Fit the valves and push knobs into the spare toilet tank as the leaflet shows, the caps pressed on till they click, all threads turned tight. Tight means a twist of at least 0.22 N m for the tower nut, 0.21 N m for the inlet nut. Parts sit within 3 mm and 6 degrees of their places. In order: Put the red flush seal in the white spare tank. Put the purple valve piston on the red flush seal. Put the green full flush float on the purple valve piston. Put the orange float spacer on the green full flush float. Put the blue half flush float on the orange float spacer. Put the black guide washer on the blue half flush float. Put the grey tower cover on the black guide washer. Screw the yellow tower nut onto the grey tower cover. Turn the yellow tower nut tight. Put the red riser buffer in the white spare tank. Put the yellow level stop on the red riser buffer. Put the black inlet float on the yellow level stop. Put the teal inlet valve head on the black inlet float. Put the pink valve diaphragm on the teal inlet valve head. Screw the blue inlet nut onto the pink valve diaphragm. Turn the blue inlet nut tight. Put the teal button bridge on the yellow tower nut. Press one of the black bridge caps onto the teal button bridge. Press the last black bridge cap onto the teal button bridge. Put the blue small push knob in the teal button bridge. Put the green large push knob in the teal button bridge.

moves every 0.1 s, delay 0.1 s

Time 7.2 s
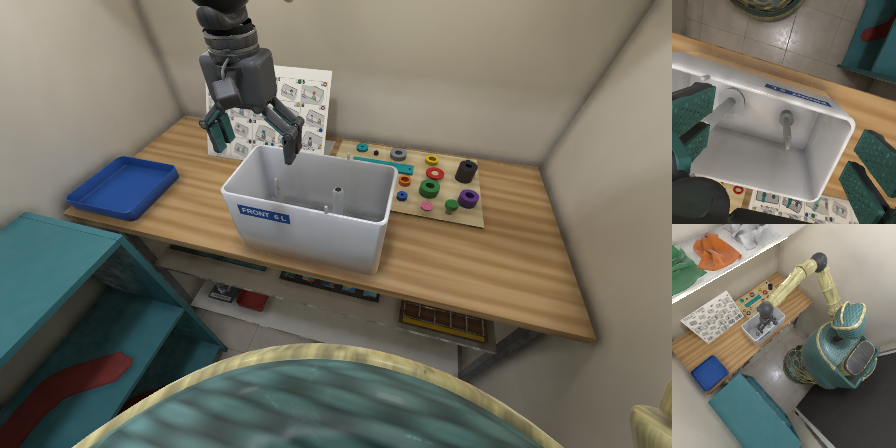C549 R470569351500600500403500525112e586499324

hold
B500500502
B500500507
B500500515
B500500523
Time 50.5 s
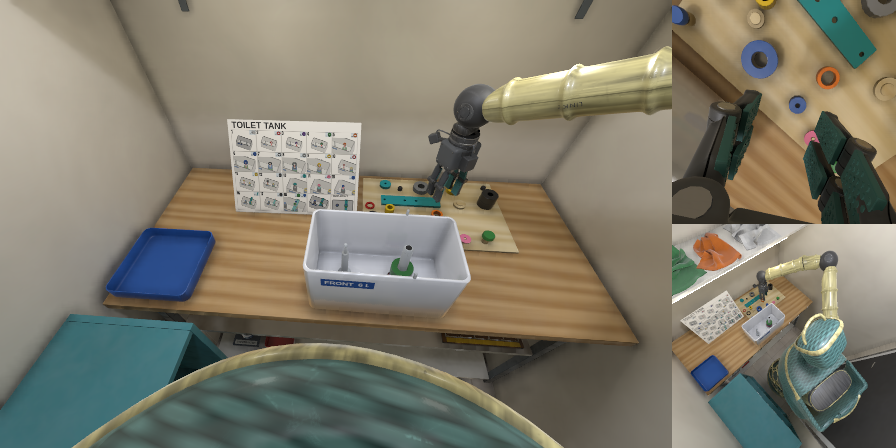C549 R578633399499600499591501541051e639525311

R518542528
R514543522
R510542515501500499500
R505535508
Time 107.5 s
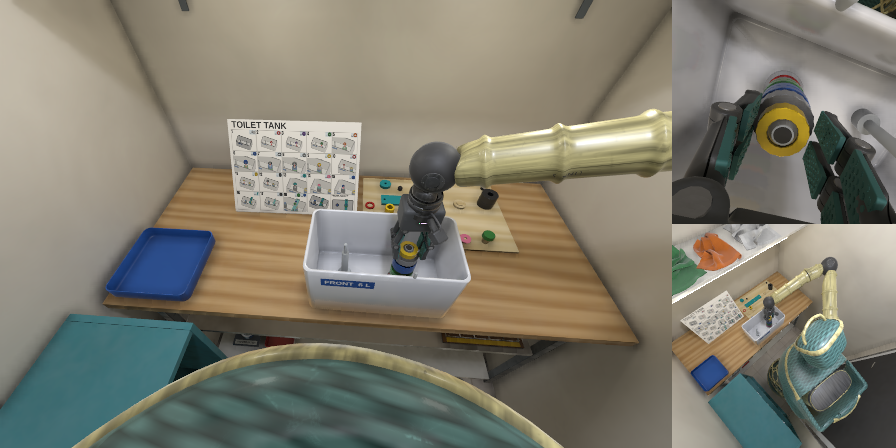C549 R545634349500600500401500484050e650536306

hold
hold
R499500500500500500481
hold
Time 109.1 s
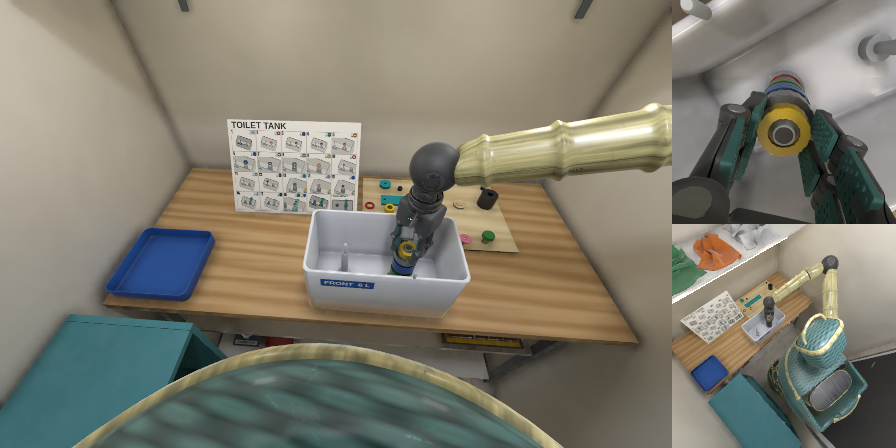C549 R545634349500600500441500580041e647530306

R499500499500553500500
R499500499500553500500
R499500500500553500500
R499500500500553500500
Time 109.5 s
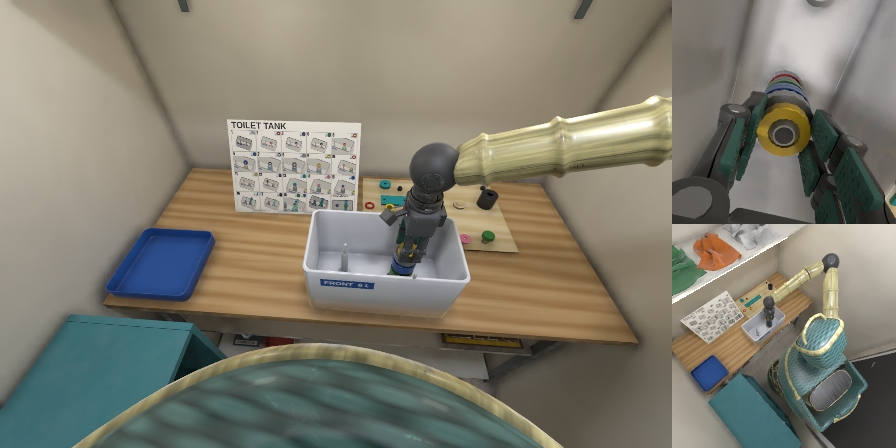C549 R545634349500600500524500597041e644524305

R499500500500553499500e492488500
R499500500500552499500
R499500500501552500500
R499500500501552500500
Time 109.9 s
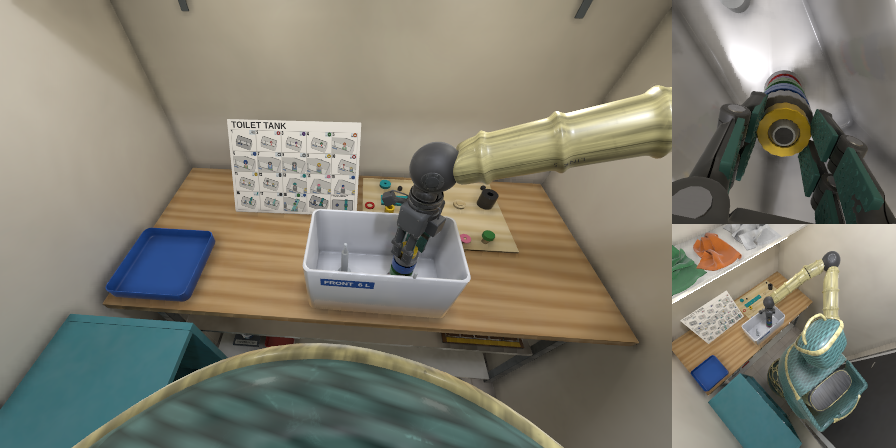C549 R545634349500600500580501560041e641520305

R499500500500550499500
R499500500500538499500
R500499500500525499500
R500499500500518499500
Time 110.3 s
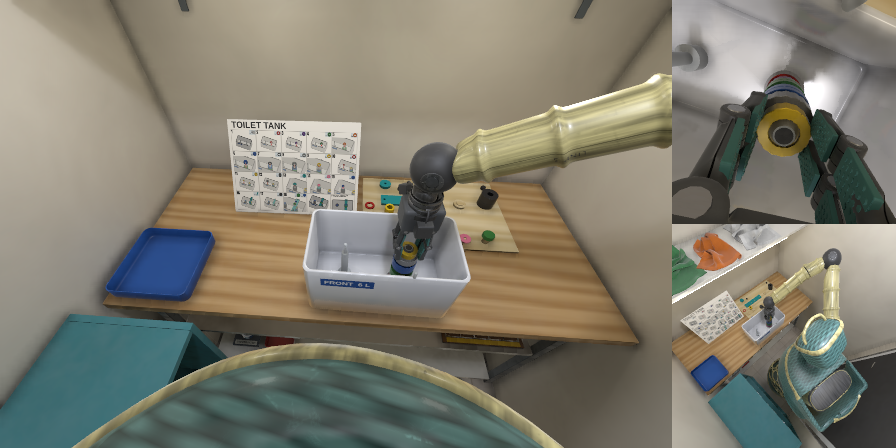C549 R545634349499600500600501490041e637513304

R500499500500517499500e496496501
R500499500500517499500
R500499500500520499500
R500499500500532499500
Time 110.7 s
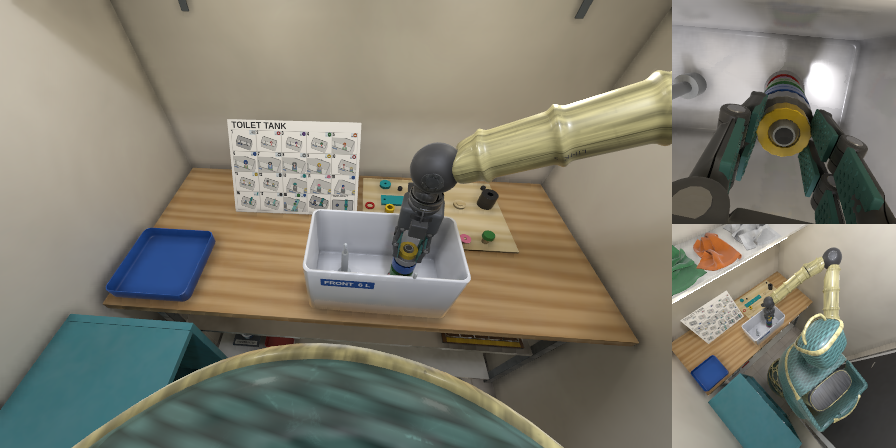C549 R545634349499600500594501465041e635511304

R500499500500545499500
R500499500500551499500
R500499500500552499500
R501499500500552499500
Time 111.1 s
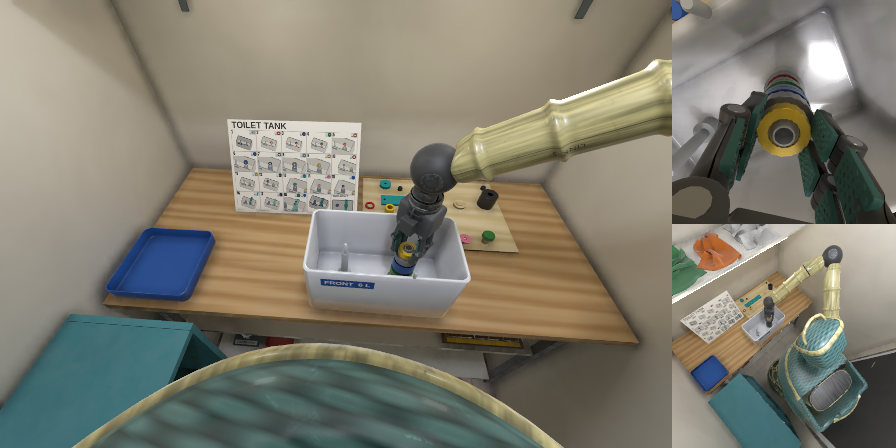C549 R545635349499600500552500415041e629503304

R500499500500548499500
R500499500500530499500e488489499
R500499500500511499500
hold
